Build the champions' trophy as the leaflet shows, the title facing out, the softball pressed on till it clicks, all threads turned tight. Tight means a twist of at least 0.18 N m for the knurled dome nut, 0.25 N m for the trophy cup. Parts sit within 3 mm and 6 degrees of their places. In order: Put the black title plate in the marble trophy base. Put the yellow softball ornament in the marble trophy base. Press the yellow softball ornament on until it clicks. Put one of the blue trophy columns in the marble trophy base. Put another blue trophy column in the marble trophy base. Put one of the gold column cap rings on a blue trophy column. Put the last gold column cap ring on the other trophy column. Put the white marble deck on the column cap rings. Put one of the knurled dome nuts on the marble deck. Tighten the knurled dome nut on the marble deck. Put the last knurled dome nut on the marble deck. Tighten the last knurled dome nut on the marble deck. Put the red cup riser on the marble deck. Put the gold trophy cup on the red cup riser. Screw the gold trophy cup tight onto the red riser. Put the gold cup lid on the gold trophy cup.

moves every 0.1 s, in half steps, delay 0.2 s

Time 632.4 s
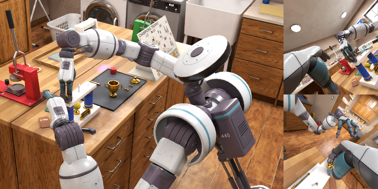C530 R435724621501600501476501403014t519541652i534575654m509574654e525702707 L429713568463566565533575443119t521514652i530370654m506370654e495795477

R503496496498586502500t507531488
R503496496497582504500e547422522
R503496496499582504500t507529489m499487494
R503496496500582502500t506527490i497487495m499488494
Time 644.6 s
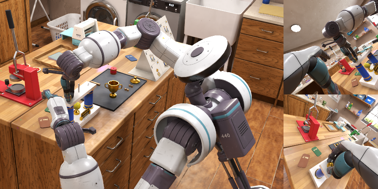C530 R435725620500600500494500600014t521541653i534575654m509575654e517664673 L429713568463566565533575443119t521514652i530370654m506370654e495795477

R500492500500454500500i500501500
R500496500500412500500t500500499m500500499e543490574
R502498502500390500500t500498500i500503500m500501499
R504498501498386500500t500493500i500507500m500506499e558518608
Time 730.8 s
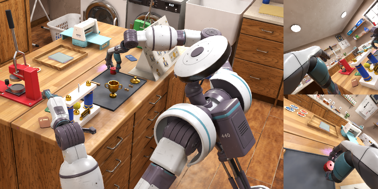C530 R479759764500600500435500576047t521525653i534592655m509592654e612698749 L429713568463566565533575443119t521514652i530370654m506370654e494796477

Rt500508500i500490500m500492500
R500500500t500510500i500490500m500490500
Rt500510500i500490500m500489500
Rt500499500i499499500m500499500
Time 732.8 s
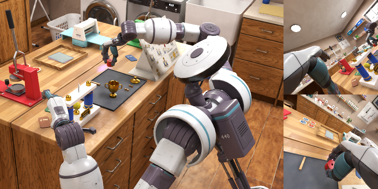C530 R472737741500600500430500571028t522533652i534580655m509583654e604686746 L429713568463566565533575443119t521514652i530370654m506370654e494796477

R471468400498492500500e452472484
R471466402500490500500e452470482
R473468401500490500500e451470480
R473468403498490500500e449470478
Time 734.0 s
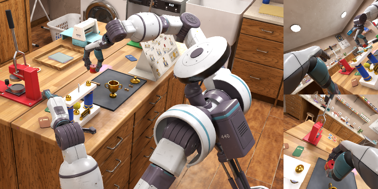C530 R455717678501600500417501555028t522533652i534580655m509583654e569671731 L429713568463566565533575443119t521514652i530370654m506370654e494796477

R473470403500490500500e434490457
R473470403500490500500e428506458
R472476406498492500500
R474484411498492500500
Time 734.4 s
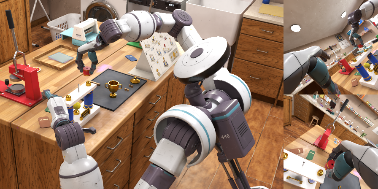C530 R450710657501600501413500550028t522533652i534580655m509583654e555668721 L429713568463566565533575443119t521514652i530370654m506370654e494796476

R481496428500494502500
R488506449500496502500
R494514475
R495518491498498500500e494502497
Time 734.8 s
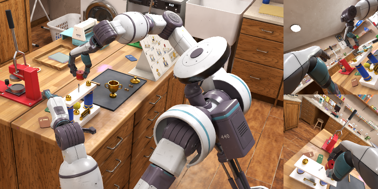C530 R445708640501600500411500546028t522533652i534580655m509583654e546667713 L429713567463566565533575443119t521514652i530370654m506370654e494796476

R498514498
hold
hold
hold
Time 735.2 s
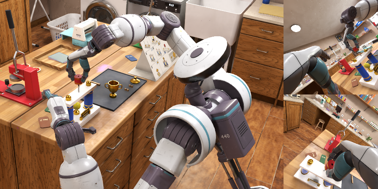C530 R444710638501600500411501545028t522533652i534580655m509583654e545667713 L429713568463566565533575443119t521514652i530370654m506370654e494796477

hold
hold
R502504502499500504500
R504506503497500506500
R504508503
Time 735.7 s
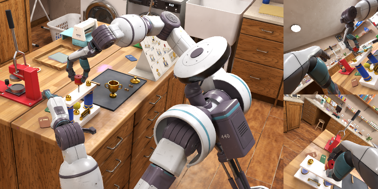C530 R444711638500600499411500545028t522533652i534580655m509583654e545668713 L429713568463566565533575443119t521514652i530370654m506370654e494796477

R500506502498500502500
R498508500
R500508498
R500508500
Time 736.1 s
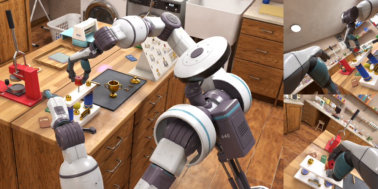C530 R444712638498600498411499545028t522533652i534580655m509583654e546669715 L429713568463566565533575443119t521514652i530370654m506370654e494796477

R500510500
R500512500
R500512500
R500512500
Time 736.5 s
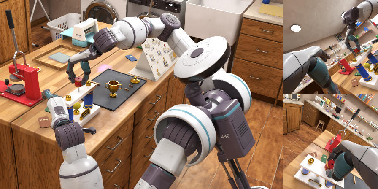C530 R444714638498600498411499545028t522533652i534580655m509583654e546670715 L429713568463566565533575443119t521514652i530370654m506370654e494796477

R500512500
R500512500
R500510500
R500510500
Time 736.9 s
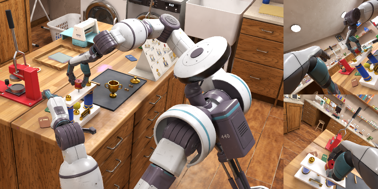C530 R444717638498600498411499545028t522533652i534580655m509583654e545672716 L429713568463566565533575443119t521514652i530370654m506370654e494796477

R500512500
R500512500
R500512500t500512498i499493498
R500510500
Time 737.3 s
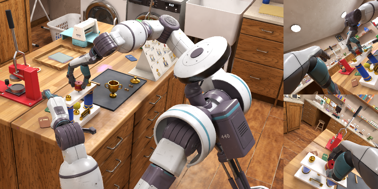C530 R444719638498600498411499545028t522533652i534580655m509583654e545673716 L429713568463566565533575443119t521514652i530370654m506370654e494796477

R500512500
R500512500e502498500
R500512500
R500508500
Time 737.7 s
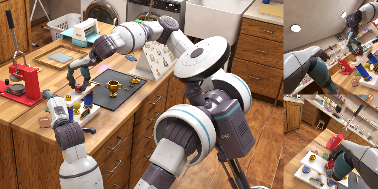C530 R444722638498600498411499545028t521533653i534580654m509583654e545674716 L429713568463566565533575443119t521514652i530370654m506370654e494796477

R500508500
R500504500
hold
hold
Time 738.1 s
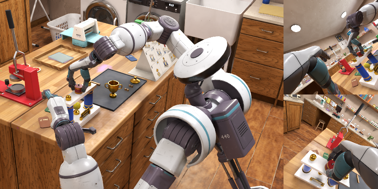C530 R444723638498600498411499545028t521533653i534580654m509583654e545674716 L429713568463566565533575443119t521514652i530370654m506370654e494796477

Rt501509498i500495499m500496499
Rt500503500i500498500m500498500
Rt500499500i500501500m500501500
hold
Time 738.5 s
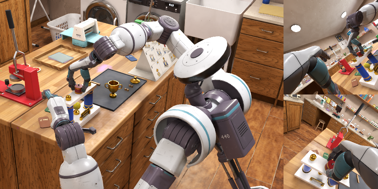C530 R444723638498600498411499545029t521533653i534580655m509583654e545674716 L429713568463566565533575443119t521514652i530370654m506370654e494796477

Rt500499500i499501500
R500498500t500499500i500501500m500501500
R502474502500498500500t500497500i500503500m500503500
R505448507500494500500t500499500i500502500m500502500
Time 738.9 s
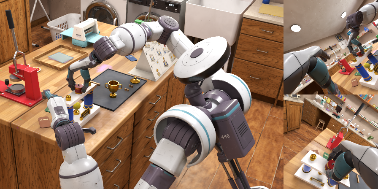C530 R444723638498600498411499545032t521531653i534582655m509584654e545674716 L429713568463566565533575443119t521514652i530370654m506370654e494796477

R515440521500482500500t500496500i500505500m500504500
R526448539502468500500t500494500i500508500m500507500e554500541
R539468561502452500500t501491500i500511500m500510500e575526565
R549484575500440500500t501490500i500512500m500511500e589554579
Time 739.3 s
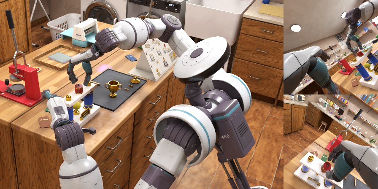C530 R447713642498600498406499533041t521527653i534587655m509590654e551673721 L429713567463566565533575443119t521514652i530370654m506370654e494796477

R553504585500432500500t500490500i500510500m500510500e595570580
R555516588500428498500m500505500
R555522586500428498500
R555528586498428498500
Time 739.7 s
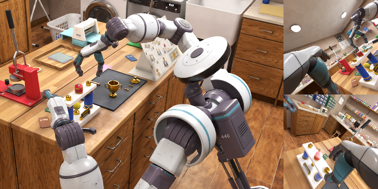C530 R458712659499600500401499486065t521515653i534600655m509602654e570685736 L429713568463566565533575443119t521514652i530370654m506370654e494796477

R555532586498428498500
R555534586500428498500e552570529
R555536586500428498500e536558518
R556540584501430496500e524552512
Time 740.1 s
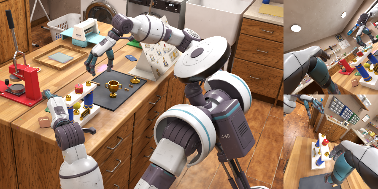C530 R470718677499600500421499438067t521514653i534601655m509602654e583702745 L429713568463566565533575443119t521514652i530370654m506370654e494796477

R551552577501434496500
R544564568501442496500
R531568549501458496500
R520566529501474496500e510530504
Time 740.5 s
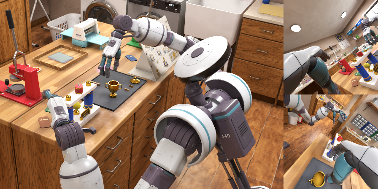C530 R480728693498600499458499409067t521514653i534601655m509602654e588713747 L429713568463566565533575443119t521514652i530370654m506370654e494796477

R510552512503488496500
R504532503502496498500
R500514500
hold
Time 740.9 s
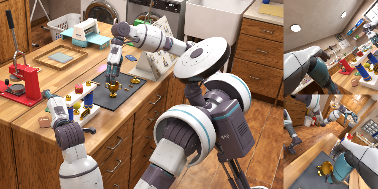C530 R483738697499600500470500405067t521514653i534601655m509602654e589718748 L429713568463566565533575443119t521514652i530370654m506370654e494796476

hold
hold
hold
R498520500
R498540502
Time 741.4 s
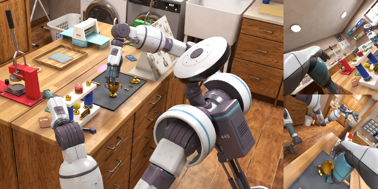C530 R483739697500600500470500405067t521514653i534601655m509602654e590719748 L429713568463566565533575443119t521514652i530370654m506370654e494796476

R498544502
R500532502t501504500i500498500m500499500
R500516500500498500500t501507500i500495500m500495500
R500506500t500510500i500491500m500492500
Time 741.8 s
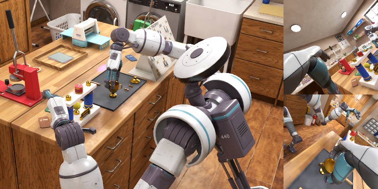C530 R482747697500600500470500405066t521515653i534601655m509602654e590723748 L429713568463566565533575443119t521514652i530370654m506370654e494796476

Rt500511500i500490500m500490500
R500500500500502500500t500510500i500489500m500489500
R500500500t500501500i499498500m499500500
R500502500500500500500t501509498i499496499m500499499
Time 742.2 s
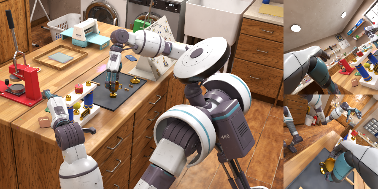C530 R482747697500600500470500405051t521522654i535593655m509593655e590723748 L429713568463566565533575443119t521514652i530370654m506370654e494796476

R500502500t502517497i498494498m500496498
Rt502518497i499492498m500494498
Rt501518497i499489498m500491498
hold
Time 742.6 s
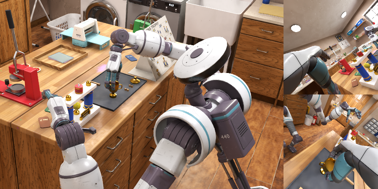C530 R482747697500600500470500405050t522523653i534594655m509594654e590723748 L429713568463566565533575443119t521514652i530370654m506370654e494796476

R500494500
R500468500e494480499
R498436498e488464498
R492408487500506500500e479454495
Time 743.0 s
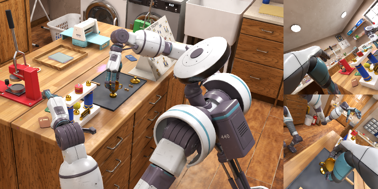C530 R482745697500600500470500405050t521523653i534593655m509593654e590722748 L429713568463566565533575443119t521514652i530370654m506370654e494796476

R486400475500512500500e475452494
R476400462500518500500e469450491
R467410452500524500500e465450488
R459414441500528500500e462442484
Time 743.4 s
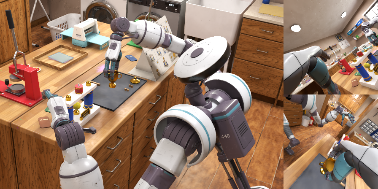C530 R480725692500600500463500407050t521523653i534593655m509593654e585712746 L429713568463566565533575443119t521514652i530370654m506370654e494796476

R456426432500532500500e462444482
R453436428500536502500e461446480
R453446428500536502500e465448478
R451454427500536502500
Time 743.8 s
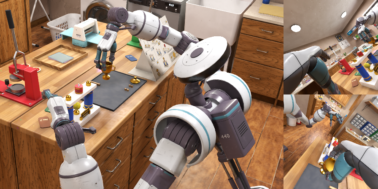C530 R471709679501600500442501418050t521523653i534593655m509593654e576700742 L429713568463566565533575443119t521514652i530370654m506370654e494796477

R451458425500538502500
R451462423500538502500
R451464423499536504500e461442465
R451466425499536504500e462438461
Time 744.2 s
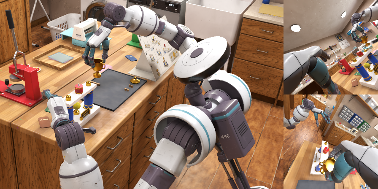C530 R460700663502600500422501437050t521523653i534593655m509593654e567689736 L429713568463566565533575443119t521514652i530370654m506370654e494796477

R451470427502536502500e457438455
R453478428500536502500e455444452
R456486434500532502500e463452456
R467498450501526504500
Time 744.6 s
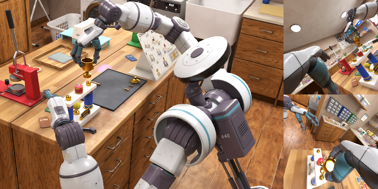C530 R450694647501600500409501459050t521523653i534593655m509593654e557676726 L429713568463566565533575443119t521514652i530370654m506370654e494796477

R477512464502518502500
R489520482500510502500
R495520495
R498514500
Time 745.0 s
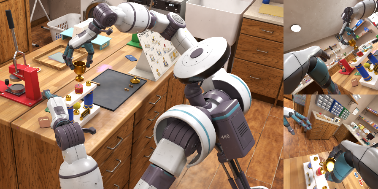C530 R445695639501600500404501473050t521523653i534593655m509593654e552671721 L429713567463566565533575443119t521514652i530370654m506370654e494796476

hold
hold
hold
hold
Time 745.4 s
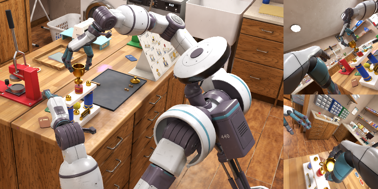C530 R445697639500600500404500473050t521523653i534593655m509593654e552672721 L429713568463566565533575443119t521514652i530370654m506370654e494796477

hold
R502502500
R502506500
R500508498
R500508498
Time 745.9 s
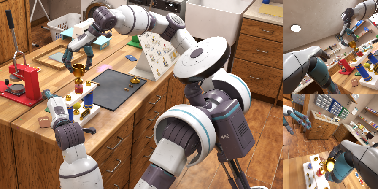C530 R445698639500600500404500473050t521523653i534593655m509593654e552672721 L429713568463566565533575443119t521514652i530370654m506370654e494796477

R500506500
R500506500
R500506500
R500508500
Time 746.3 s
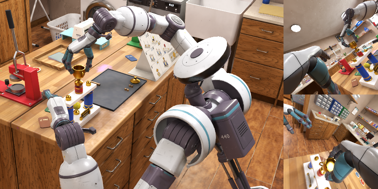C530 R445699639500600500404500473050t521523653i534593655m509593654e552673722 L429713568463566565533575443119t521514652i530370654m506370654e494796477

R500508502
R500506500
R500504500
hold
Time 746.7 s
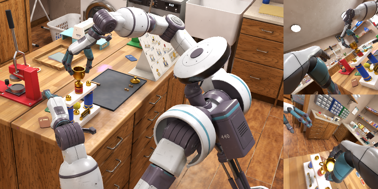C530 R445701639500600500404500473050t521524653i534594655m509593654e552674722 L429713568463566565533575443119t521514652i530370654m506370654e494796476

hold
R500502500500536500500t502527494i498484497m499487496e510460487
R500502500500574500500t503534491i498481496m499483495e500444472
R500502498500594500500t502535490i498480496e468474462
R498502498500602500500m500483495e449482449
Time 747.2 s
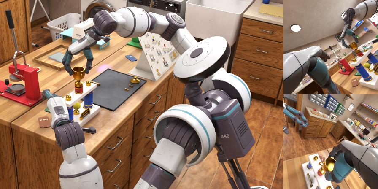C530 R445701639501600500400501498049t522524653i534594655m509593654e552668719 L429713568463566565533575443119t521514652i530370654m506370654e494796477

R498500500502588502500
R500500498504548501500
hold
R500500502502502500500
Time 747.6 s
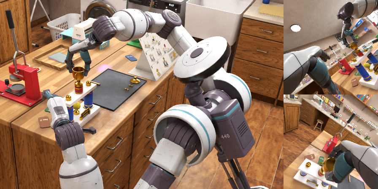C530 R445701638500600499415500552048t520524653i535592655m509593654e545664710 L429713567463566565533575443119t521514652i530370654m506370654e494796477

Rt505535490i497481496
hold
Rt502520496i498489498m499490497
Rt500502500i500499500m500499500
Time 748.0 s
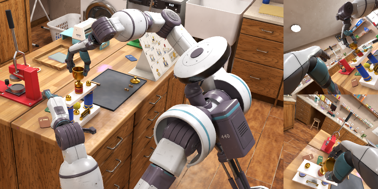C530 R445701639500600500415500553048t521524653i535593655m509593654e545663710 L429713568463566565533575443119t521514652i530370654m506370654e494796477

R500502500t500499500i501500500m500501500
Ri500501500
R500500500t499500500m500501500
R498498498i500501500m500501500
R495498493t500496500i500504500m500504500
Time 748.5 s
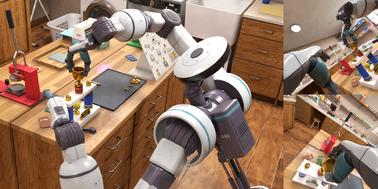C530 R445701639500600500415500553053t521521653i535594655m509594654e545663710 L429713568463566565533575443119t521514652i530370654m506370654e494796477

R490502486t501492500i499508500m500509500
R481504479t501489500i499510500m500511500
R466506472t501490500i499510500m500511500
R451506476t501491500i499510500m500510500
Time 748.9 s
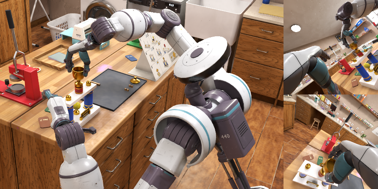C530 R443701637500600500415500553065t521516653i535600655m509601654e542663707 L429713568463566565533575443119t521514652i530370654m506370654e494796477

R435504492t500491500i499510500m500510500
R429502513t500492500i500508500m500508500e472506473
R434500534m500504500e482508485
R447498550t500498500m500501500e492514501
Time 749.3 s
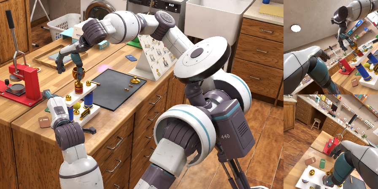C530 R432702633500600500415500553091t521503653i534613655m509614654e534665700 L429713567463566565533575443119t521514652i530370654m506370654e494796476

R463500565e503518517
R482500572t500501500e518512529
R504502574e530508539
R526500567
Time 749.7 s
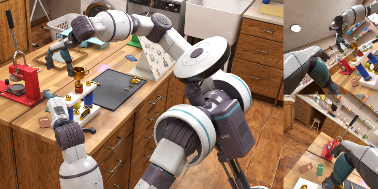C530 R422702644500600500415500553098t522498653i534616655m509617654e534667702 L429713567463566565533575443119t521514652i530370654m506370654e494796477

R542500555
R555498537t498501500
R562500516t498501500
R563500496t498501500e540488527
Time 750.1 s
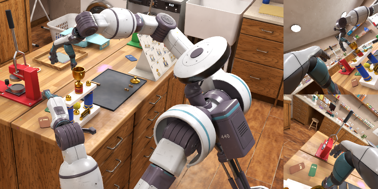C530 R427702657499600500415499553097t523499653i534616655m509617654e543669712 L429713568463566565533575443119t521514652i530370654m506370654e494796477

R559498473
R550498453t499499500
R534500439
R513500431t500498500
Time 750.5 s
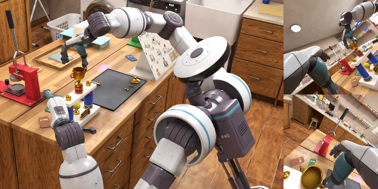C530 R440702655499600500415499553094t520502653i534616655m509617654e549667716 L429713568463566565533575443119t521514652i530370654m506370654e494796477

R493500430t501498500e466482460
R474502437t501498500e459484453
R456500448e453492450
R441502464t502499500e453498452
